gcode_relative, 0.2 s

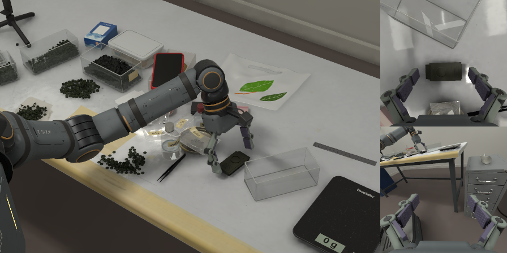R 484 -332 714, 38 90 -20, 89 -41 -19, 106. L 585 403 767, 22 -30 -93, -80 -61 0, 106. Camera 345 -672 1836, 9 75 -66, 99 -15 -2

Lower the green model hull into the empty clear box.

T2 G91 G1 X0.3 Y-0.4 Z-1.5
